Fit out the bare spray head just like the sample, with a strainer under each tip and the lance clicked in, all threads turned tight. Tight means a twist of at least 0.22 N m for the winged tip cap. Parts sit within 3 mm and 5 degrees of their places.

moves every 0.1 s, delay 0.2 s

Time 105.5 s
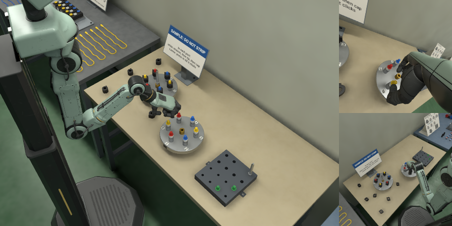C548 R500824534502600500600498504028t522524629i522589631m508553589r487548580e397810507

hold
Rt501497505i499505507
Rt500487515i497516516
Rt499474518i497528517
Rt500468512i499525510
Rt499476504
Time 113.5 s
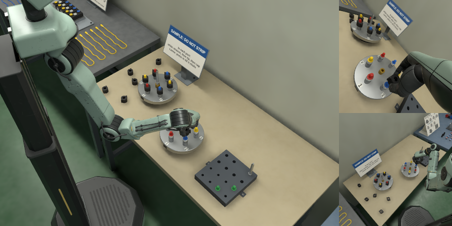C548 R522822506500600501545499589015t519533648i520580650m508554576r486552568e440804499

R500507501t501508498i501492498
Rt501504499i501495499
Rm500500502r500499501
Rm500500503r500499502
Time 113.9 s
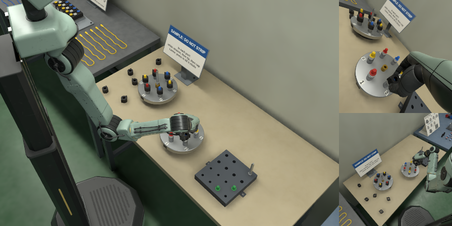C548 R522828506500600500545500589015t519533648i520580650m508554576r486552568e438805500

R500500500
R499501500
R499502499t500505499m500499501r501499501
R499503499
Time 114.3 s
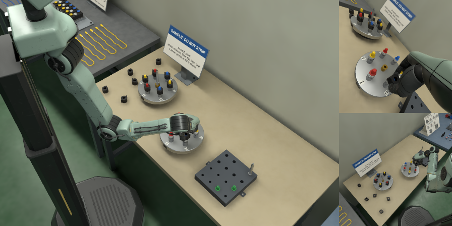C548 R522828506500600500545500589016t520532648i521580650m508554578r486551569e438805500

R500505500
R500506501
R500505501
R500505500
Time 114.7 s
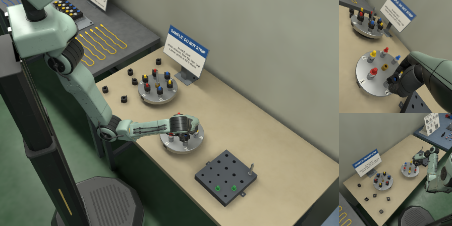C548 R522830506500600500545500589015t520532648i521580650m508553579r487550570e437805500

R499505500
R499505500
R500505500
R500505500
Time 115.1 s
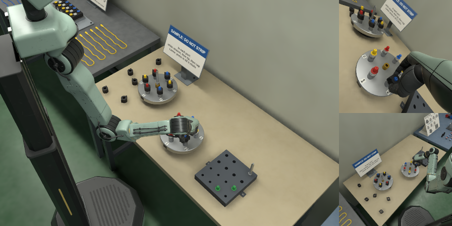C548 R522832506500600500545500589015t520532648i521580650m508553579r487550570e436805500

R500505500
hold
Rt501506499i500494499
R500500500t502507499i501493499m500501499r499501499
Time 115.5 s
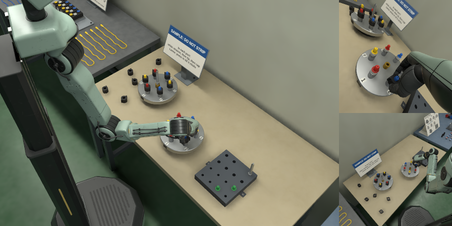C548 R522834506500600500545500589015t519533648i520580650m508553579r487550570e436805500

Rm500501498
Rt501507499m500501498r500501498
Rm500500498
hold
hold
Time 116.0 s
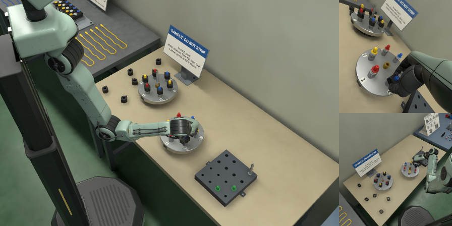C548 R522834506500600500545500589015t519533648i521580650m508554577r486551569e436805500

R499501500500519500500t501509498i501491498
R499501500500538500500i501490498
R499500500500533500500t501505499i501495499
R500500500500515499500t501500500i500501500
Rt501499500
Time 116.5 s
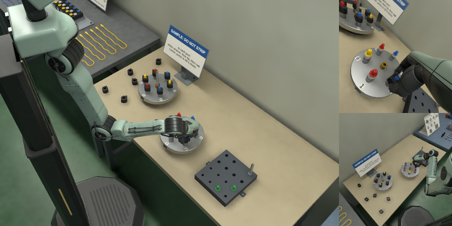C548 R522834506500600500568500573015t519533648i520580650m508554576r487551568e429808503

Rt501499500i500501500
Rt501499500
Rt500498500i499502500
Rt500494500i499505500m500500501r500499501
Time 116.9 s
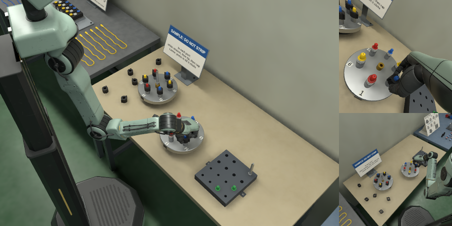C548 R522834506500600500577499564017t519532648i521582650m508554576r487551568e425808504

Rt500492500i499507500m500499506r500498506
Ri500504500m500500507r500499506
Rt500497500m500500507r500499507
Rm499500507r500499506
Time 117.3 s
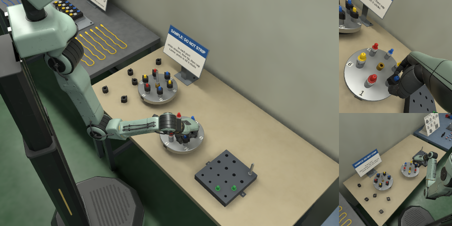C548 R522834506501600500577499564024t519526649i520587650m508553578r487550570e425808504

Rm499499506r500499505
R499500492
R499500480m500500502
R497500475
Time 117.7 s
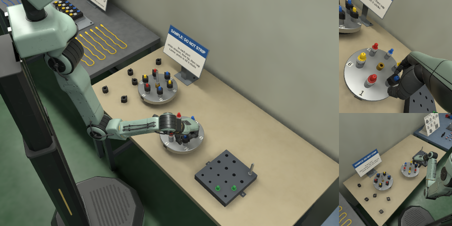C548 R522834506501600500577499564028t519523648i520589650m508552588r487549578e425808504

R493500477
R487500482i500496499
R481500488
R478500497499500501500i500495499
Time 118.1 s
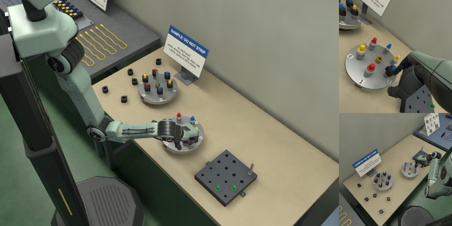C548 R521834497501600501577499564030t519523649i520592651m508552589r487549579e425808502

R478501506
R482502515i500497500
R488502521
R497502523
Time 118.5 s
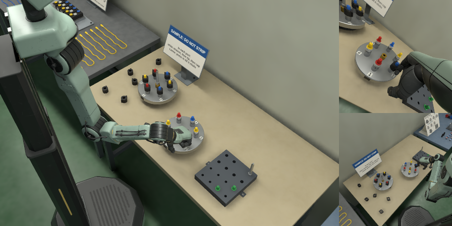C548 R512834494501600500577499563028t519523649i519588649m508552589r487549579e419809504

R506501522
R513501518i500502500
R519501512i500503500
R522500503i499505501
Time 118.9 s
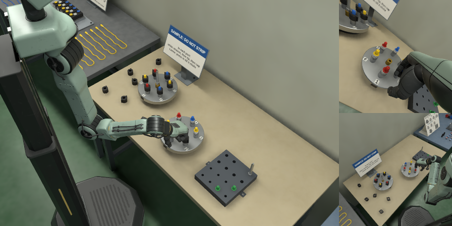C548 R510834503500600500577500564026t519523649i520585649m508552589r487549579e415810507

R522499494i499506501
R519499485i498505501
R513500478
R503500476i499498500
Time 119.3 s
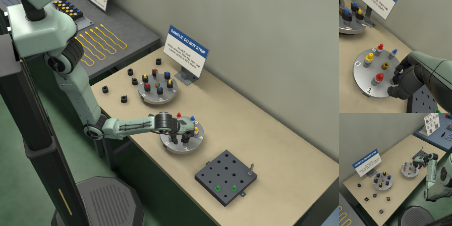C548 R519834506500600500577500564029t519523649i520590650m508552589r487549579e422809505

R494500478i499497499
R487499483i499496499
R481499489i499495499
R479500497
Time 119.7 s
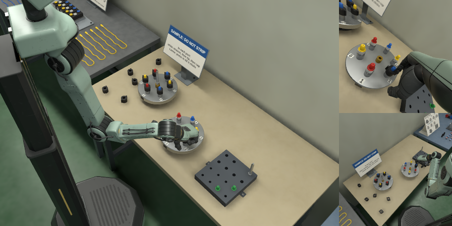C548 R520835497500600500577500564030t519523649i519593651m508552590r487549579e426808502

R479501506i500494500
R482501515
R488502521
R497502523
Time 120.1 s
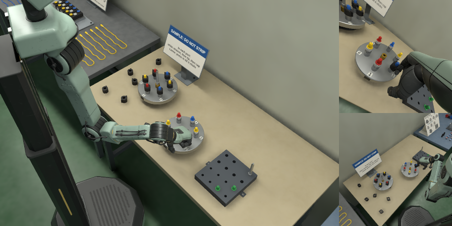C548 R512834494501600500577499563028t519523649i519589650m508552589r487549579e419809504

R506501522
R513501517i500501499
R519500511i500502500
R522500502i499504500
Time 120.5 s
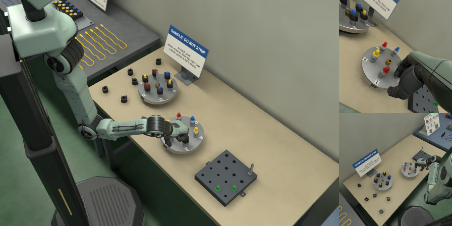C548 R511834504500600500577500563026t519523649i520585650m508552589r487549579e415810507

R523500493i498506501
R520499484i497505500
R513500477i498501500
R503500475
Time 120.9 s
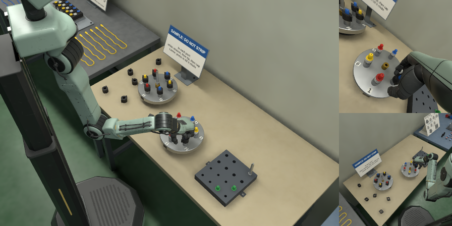C548 R519834506500600500576500564028t519523649i520589650m508552589r487549579e423809505

R493499478i500498500
R486499484i500497500
R481500491i500496499
R479500498i500495499
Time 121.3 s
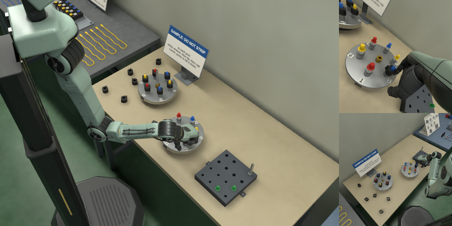C548 R520834496500600500577500564030t519523649i519592650m508552589r487549579e426808502

R479500506i500495499
R482501515i500496500
R489501521
R498501522
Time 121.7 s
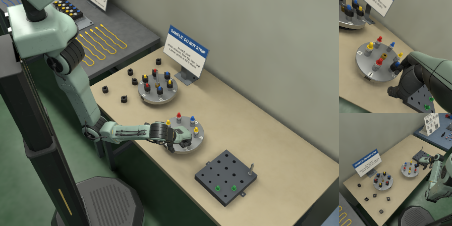C548 R512834495501600500577500563028t519523649i519589649m508552589r487549579e419809504

R507501521
R514501516i500501500
R519501510
R521500503500505500500i499505501
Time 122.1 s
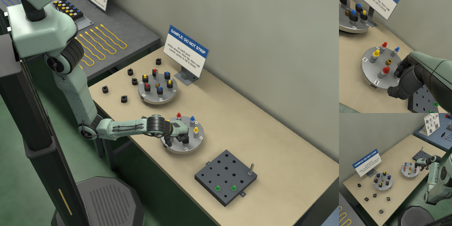C548 R511834504500600500577500564026t519523649i520585649m508552589r487549579e416810507

R520499495500513499500i499506501
R516499487500517499500i498505501
R509500481500518499500i498501500
R506500490500519499500
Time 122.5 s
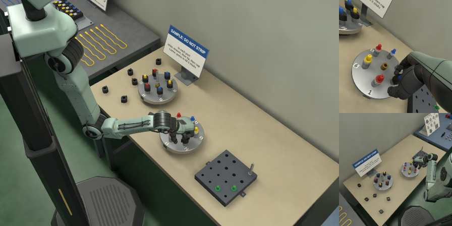C548 R518834507500600500582500557028t519523649i521589650m508552589r487549579e420809506

R505500508500519499500i499497499
R504499513499514499500
Ri500498500
R501500501500501500500
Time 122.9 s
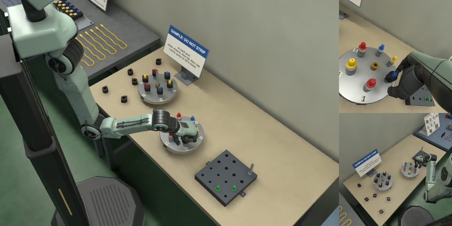C548 R522834504500600501595500532029t519523649i519591650m508552589r487549579e417810507

hold
hold
hold
Ri500499500
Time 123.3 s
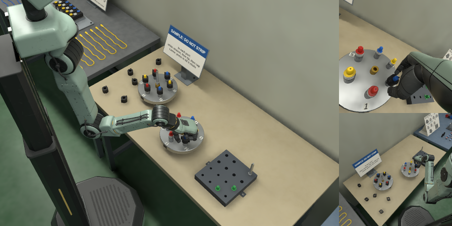C548 R522834506500600500596500527028t519523649i519590650m508552589r487549579e417810508

R499501500
hold
hold
hold
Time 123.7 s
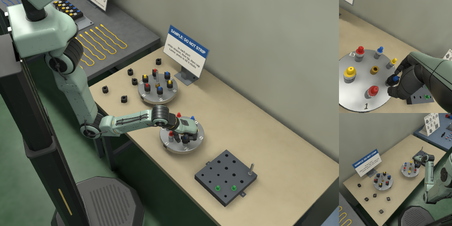C548 R522834506500600500596500528028t519523649i519589650m508552589r487549579e416810508

Ri500498500
Rt500503500i500495500
Rt501507500i501492500
Rt500510500i501489500
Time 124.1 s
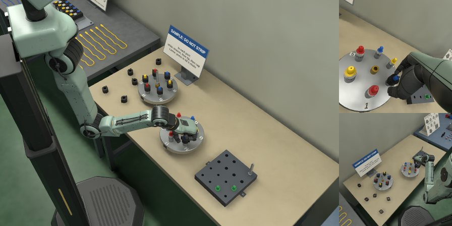C548 R522834506500600500596500528028t519523649i519589650m508552589r487549579e416810508

Rt500511500i501489500
Rt500507500i500497499
Rt500503498i501491497m500500499r500500499
Rt502514495i503480493m500500496r500500497
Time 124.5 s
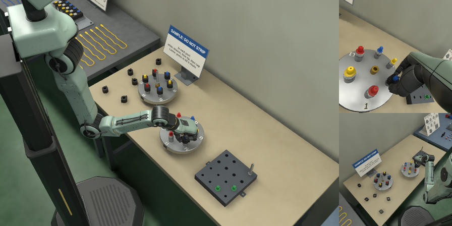C548 R522834506500600500596500528015t519533649i520581651m508552589r487549579e416810508

Rt503525491i505470489r500500496
R499499500500507500500i505470490m500500496
R499499500500518500500t503526492i505470490m500500496r500500497
R499499500500524500500m500500496r500500497
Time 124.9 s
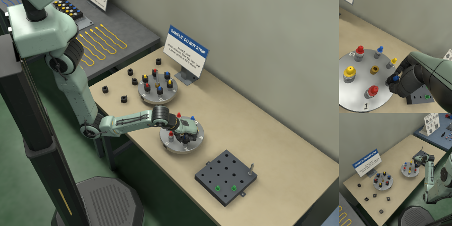C548 R522835506500600500597500526013t519534648i520579650m508552586r487549576e416810508

R499499500500526500500m500500496r500500497
R499499499500527500500m500500496r500501497
R499499499499527500500t506527491m500500496r500501497
R498499499499527500500
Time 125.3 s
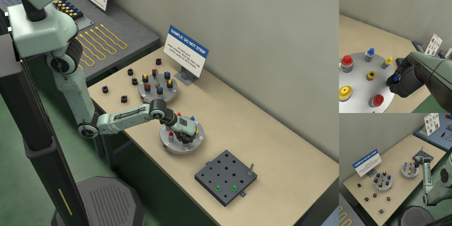C548 R522835506500600501600500491013t517534648i520579650m508553581r487549572e413810509

R498499499500527500500t507527491m500501497r500501497
R498499498500527501500
R498499498499527501500
R498499499499522500500t510527491r500501499
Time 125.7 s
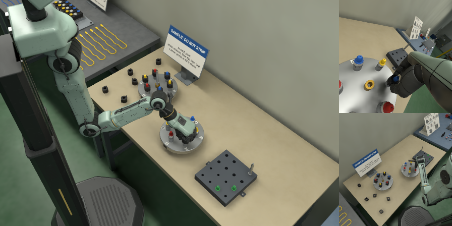C548 R522835506501600501588500453013t515534648i521579650m508553577r487550569e413810510

R498499499500515500500
R498499499500511501500t513527491i504472490
R499499500500496500500
hold
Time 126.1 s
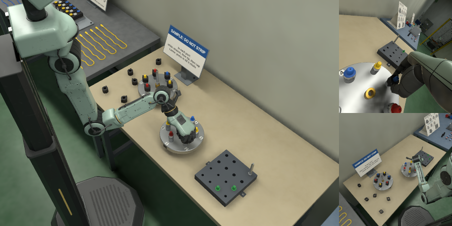C548 R522835506501600500572500431013t513534647i521578650m508554576r487551568e417810511

hold
hold
Rt513528491i505473490
Rt507516496i502484495
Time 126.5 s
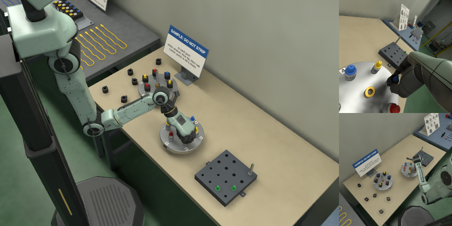C548 R522835506501600501576499435013t515533648i520578650m508554576r487551568e417810511

Rt501501500i500498500
Rt499499500i499500500
Ri499500500
Rt501500500i499500500
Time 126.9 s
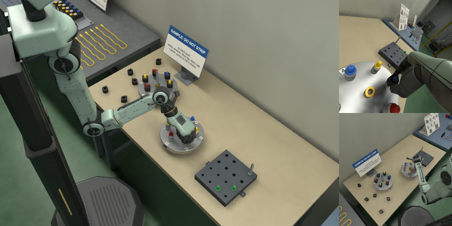C548 R522834506501600501576499435015t515532648i521580650m508554576r487551568e417810511

Rt501499500i499500500
Rt501496499i499504499
Rt503493500i499507499m500499506r500498505
Rt504494501i499508499m500500507r500497508
Rt503497501m500501508r500498509
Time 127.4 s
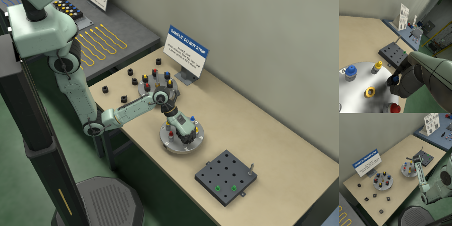C548 R522834506501600501576499435018t515530648i520581650m508554576r487551568e417810511

R500497500t502498501m500500507r500499507
R500492500m500499506
R499483502500498500500t501499500i500499500m500500503r500500502
R497473507500494500500m500500502r500500501
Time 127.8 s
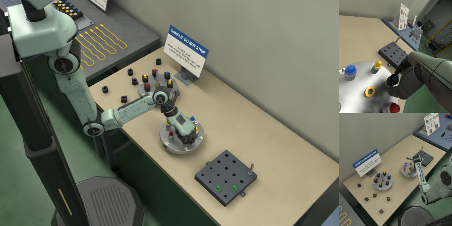C548 R522834506501600501575500434028t518524648i519589649m508553585r487548577e417810511

R492470514500489500500
R485476524500484500500
R481485531500482501500
R480491532500481501500
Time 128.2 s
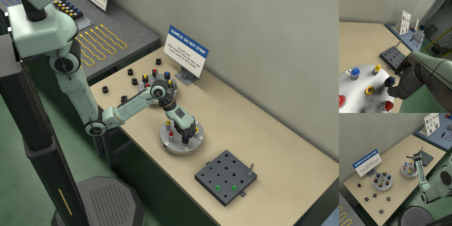C548 R520824509502600500581499442028t519524649i519589649m508553589r487548579e419809512

R480495531500481501500
R481498530500481501500
R482500528501481500500
R482501526501481500500
